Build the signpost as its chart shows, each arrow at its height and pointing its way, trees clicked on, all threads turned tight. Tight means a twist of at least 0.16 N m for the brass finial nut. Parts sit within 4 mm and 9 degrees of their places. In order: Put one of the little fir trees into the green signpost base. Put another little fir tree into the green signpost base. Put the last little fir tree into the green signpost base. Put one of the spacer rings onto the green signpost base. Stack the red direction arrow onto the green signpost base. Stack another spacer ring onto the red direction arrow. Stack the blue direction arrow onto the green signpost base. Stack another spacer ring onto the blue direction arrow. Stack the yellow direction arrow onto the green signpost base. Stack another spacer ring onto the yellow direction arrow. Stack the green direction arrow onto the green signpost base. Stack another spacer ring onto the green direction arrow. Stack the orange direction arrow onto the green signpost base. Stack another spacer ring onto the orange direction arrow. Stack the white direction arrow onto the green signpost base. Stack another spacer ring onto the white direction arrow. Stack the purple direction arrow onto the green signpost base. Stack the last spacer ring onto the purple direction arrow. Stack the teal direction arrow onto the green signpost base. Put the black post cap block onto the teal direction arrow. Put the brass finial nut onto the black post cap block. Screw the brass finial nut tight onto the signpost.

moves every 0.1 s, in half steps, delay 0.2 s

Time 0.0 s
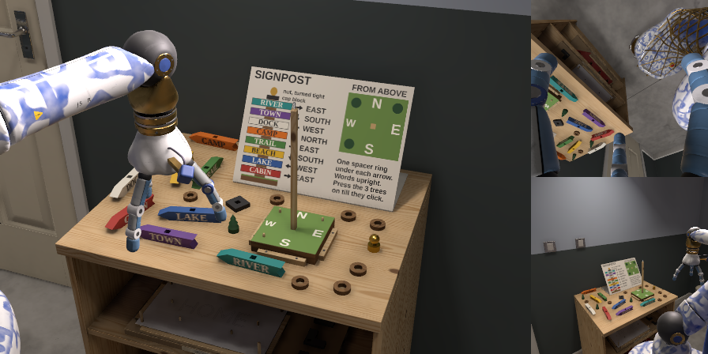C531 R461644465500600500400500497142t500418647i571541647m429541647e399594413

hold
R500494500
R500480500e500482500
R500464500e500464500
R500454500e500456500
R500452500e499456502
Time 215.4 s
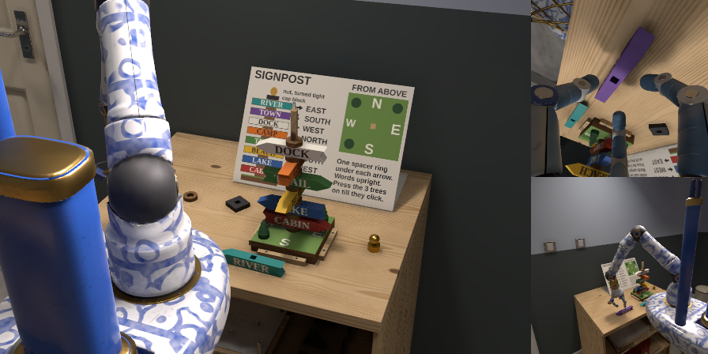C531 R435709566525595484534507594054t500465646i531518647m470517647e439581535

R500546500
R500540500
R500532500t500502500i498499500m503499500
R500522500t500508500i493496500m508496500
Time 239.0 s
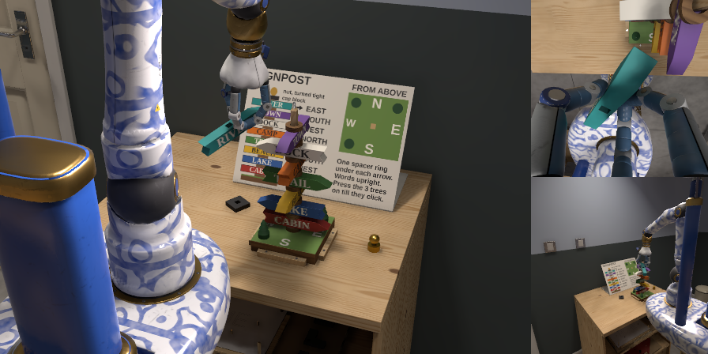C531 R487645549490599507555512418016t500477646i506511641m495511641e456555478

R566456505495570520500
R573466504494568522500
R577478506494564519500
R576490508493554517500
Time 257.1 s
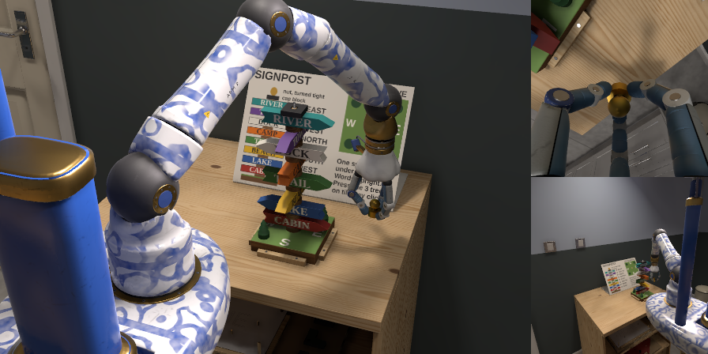C531 R555700556499600501600501495021t500481646i516509646m484510645e498589523

R486384513499430502500
R483384514499430502500
R479386513499430502500
R472390514499430502500
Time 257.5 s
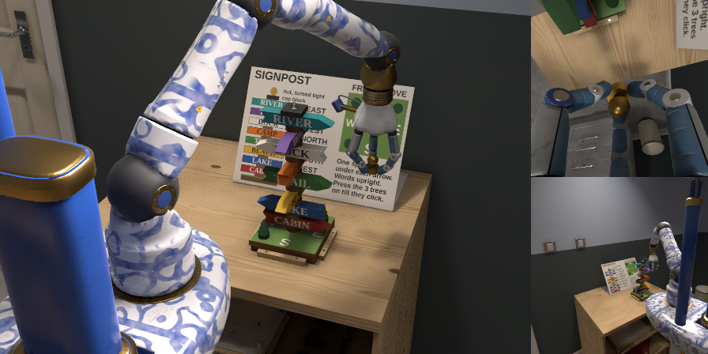C531 R552675558499600501589501545021t500481646i516509645m484510645e492577515

R463390513501430503500m512490493
R449398513501430503500
R436412512500432500500
R418426511500432500500t500512494i489491493m510489493
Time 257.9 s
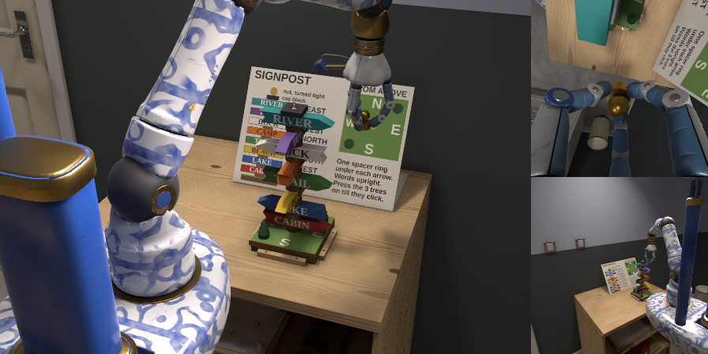C531 R546650561498600501554500584021t500481646i515510645m485511645e487570508

R405444511499432502500
R405466511499442502500t500513494i490491494m510490494
R415486512499458502500
R439500511499476502500
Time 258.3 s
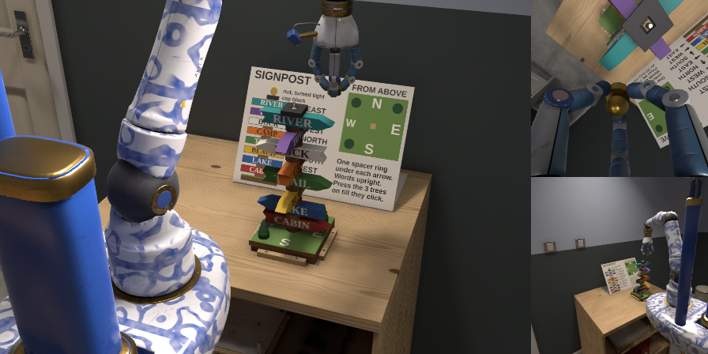C531 R529634564499600501505499600021t500480646i514509645m484509645e477563502

R460508510
R481508505i491490495m510490494
hold
hold
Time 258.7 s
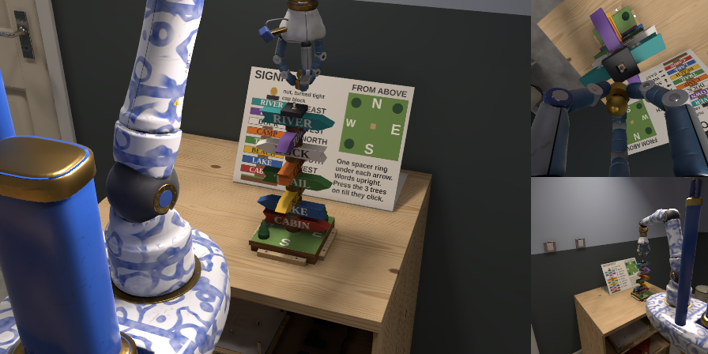C531 R515633566498600500485500599021t500480646i514509645m484509645e470560498

hold
R496506495
R491514492498500499500
R490520494497498498500
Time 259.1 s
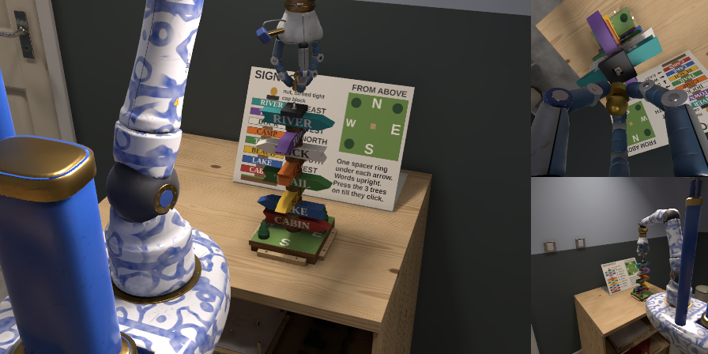C531 R514633566498600500485500599021t500480646i515509645m484509645e470560499

R490524494497500498500
R493522496i492490494m509489494
R497516498498500499500
R500514500
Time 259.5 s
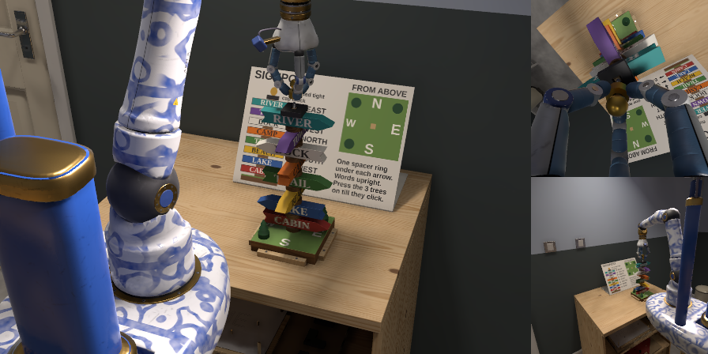C531 R512638565499600498485502599021t500480646i515509645m484509645e469560498

R500514500
R501510498
R500506500500504500500
R502504501500528500500
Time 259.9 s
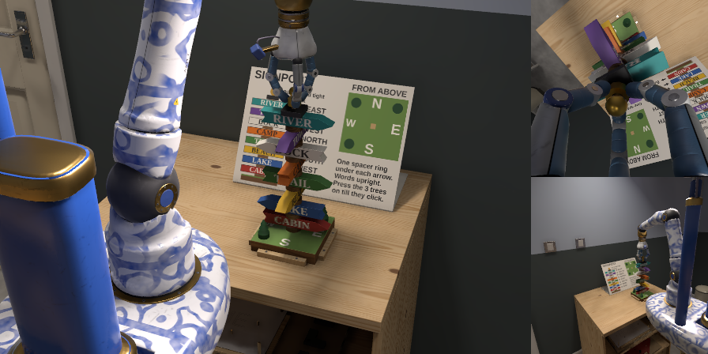C531 R512642565499600497485503599021t500480646i514508645m484509645e470560499

R502504501500554500500i493490495
R502504501500574500500
R503504499500588500500
R503504499500592500500i493491495m508489495
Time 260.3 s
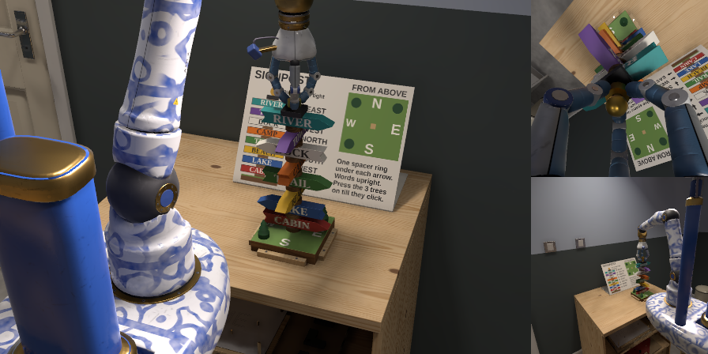C531 R512642565499600497505503600021t500480646i515508645m484509645e469560499

R501504498500590500500
R501504498500582500500
R501504498500566500500
R500504500500540500500
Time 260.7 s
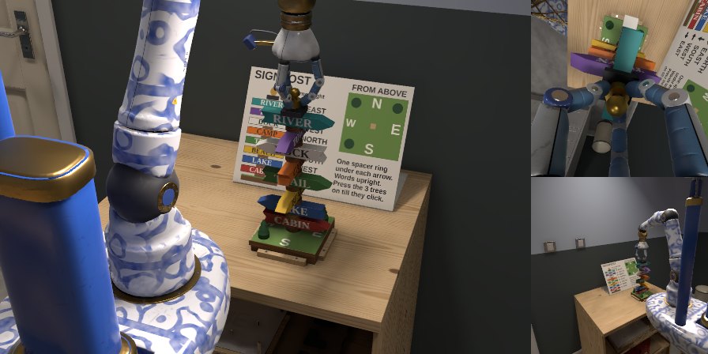C531 R512642564497600498566503575021t500480646i515508645m485509645e469560500

hold
hold
R500504500500532500500t500515493i493491496m507489495
R501504498500564500500
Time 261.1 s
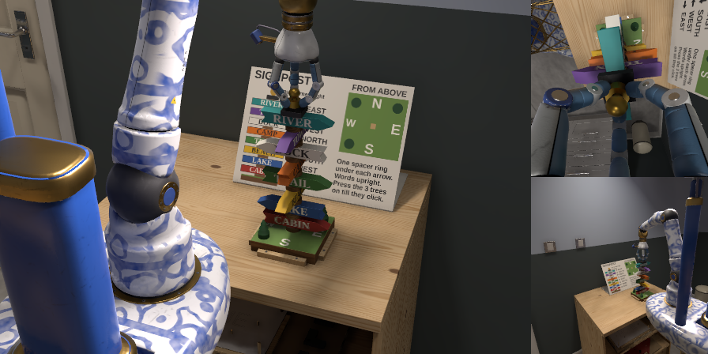C531 R512642564497600498586504551021t500480646i515508645m485509645e468560501

R501504498500584500500
R501504498500596500500
R499504497500600500500
R498504499500604500500
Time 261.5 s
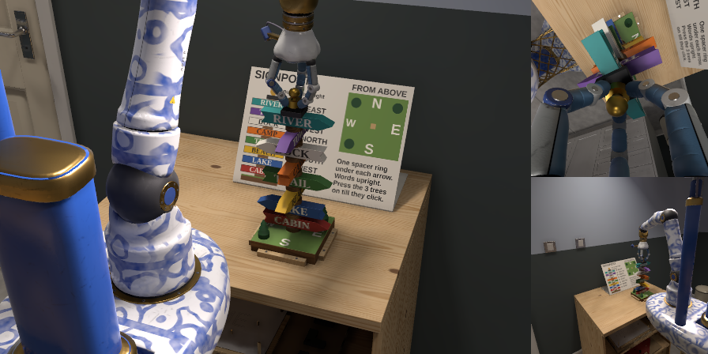C531 R512642564496600499599504513021t500480646i515508645m485509645e468560501

R498504499500604500500
R498504499500602500500
R498504499500602500500
R498504499500602500500
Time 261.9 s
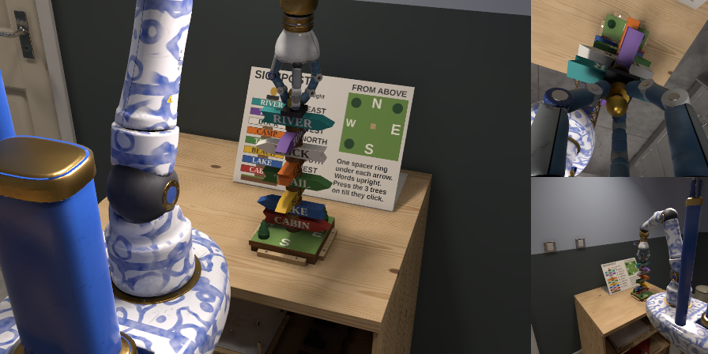C531 R512642564496600502580504441021t500480646i515508645m484509645e466560500

R497504501500602500500
R497504501500600500500
R497504501498590499500
R499504502498572499500i494491496m506489496
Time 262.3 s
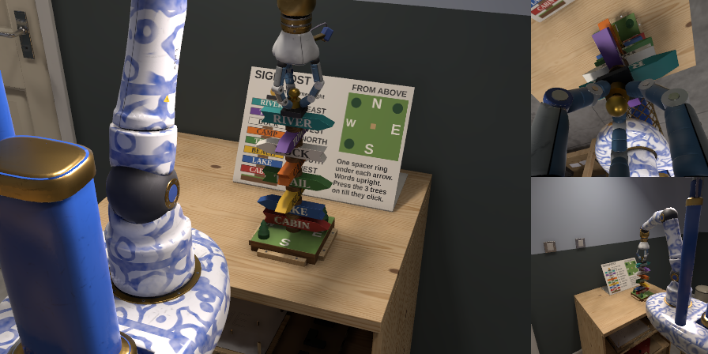C531 R512642563498600503516503401021t500480646i515508645m484509645e464559500

R499504502500542500500
hold
hold
Rt500511495i495494497m506493497
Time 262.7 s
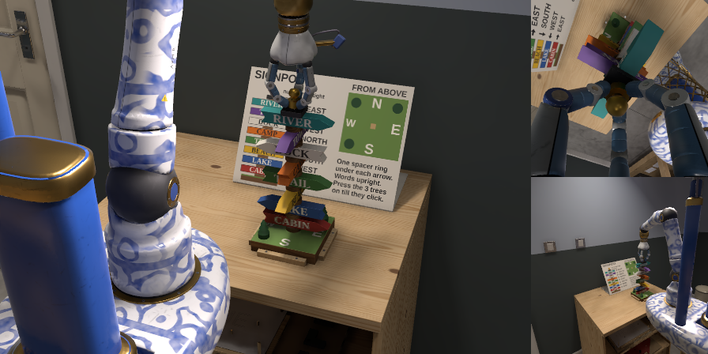C531 R512642563500600503464503407021t500480646i515508645m484509645e462559500

Rt500504498i498498499m502497499
Rt500499500i501500500m499500500
Rt500499500i501500500
Rt500498500i502500500m498500500
Rt500498500i502501500m498501500
Rt500497500i503501500m497501500
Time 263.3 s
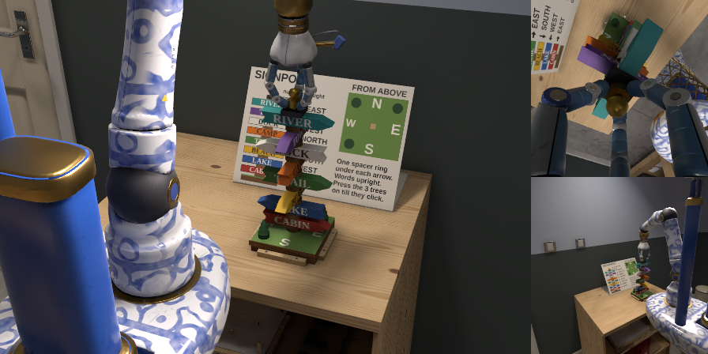C531 R512642564500600503464503407024t500478646i517509646m483510646e462559500

Rt500498500
Ri503502500m497501500
Rt500499500m498502500
Ri502502501m498502501
hold
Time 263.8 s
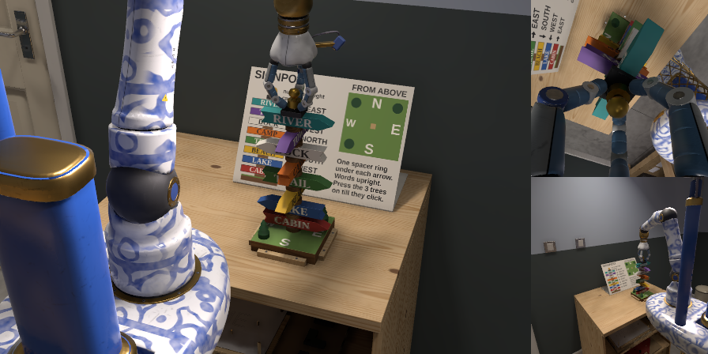C531 R512643564500600503464503407031t500475646i521511646m480511646e462559500

hold
Ri501501500m499500500
R500500500500496500500
R500500500500468500500
R500498500498436499500
R502498501497414498500
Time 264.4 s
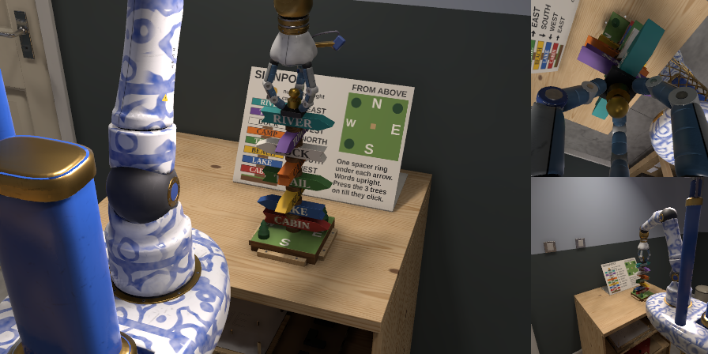C531 R512643564500600503468503405035t500474646i523513646m478513646e462559500

R502498501498398499500
R499498502497394501500
R499498502497394501500
R501500503498390499500
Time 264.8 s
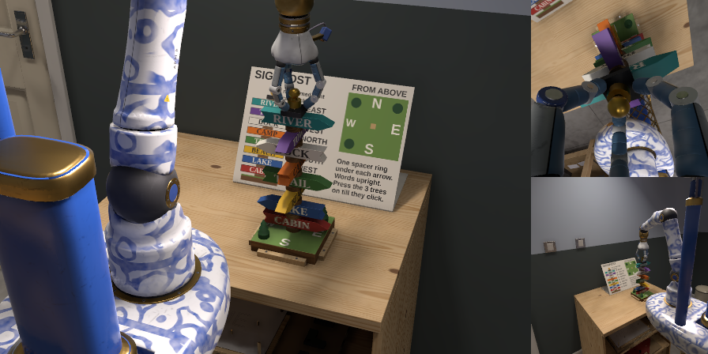C531 R512642564499600502535502406036t500474646i523513646m478513646e464559500

R502498501500392500500
R500498500500392500500
R500500500500390500500
R500500500500392500500
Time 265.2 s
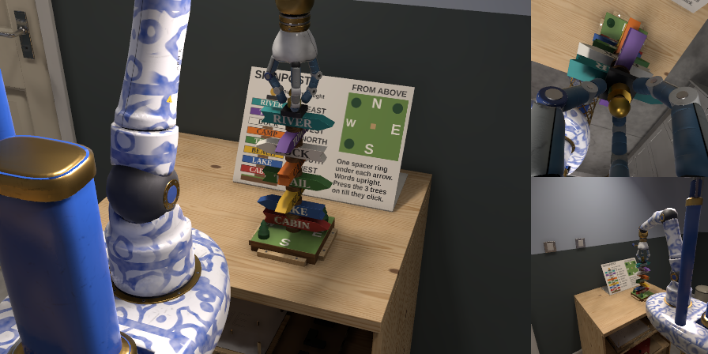C531 R512642564499600500593501463036t500474646i523513646m478513646e465560500

R500500500500392500500
R500500500500392500500
R500500500500392500500
R500498500500392500500
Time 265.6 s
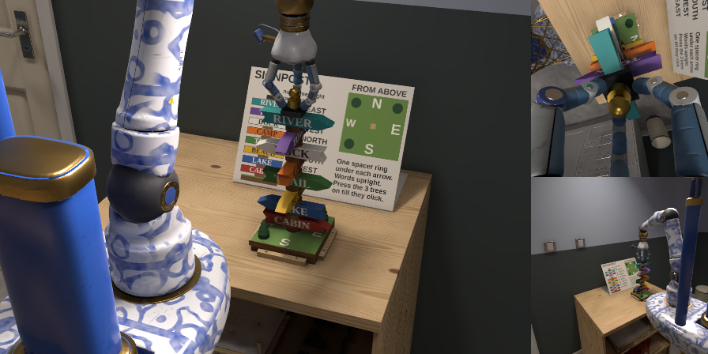C531 R512642564499600500590501543036t500474646i523513646m478513646e466560499

R500498500500394500500
R500500500500392500500
R500500500500392500500
R500500500498392499500
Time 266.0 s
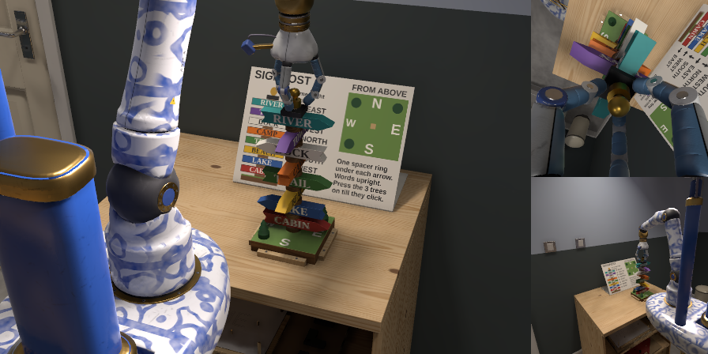C531 R512642564499600501529500596036t500474646i523513646m478513646e468559498

R500500500498394499500
R500500500500392500500
R501500498500394500500
R500500500500390500500
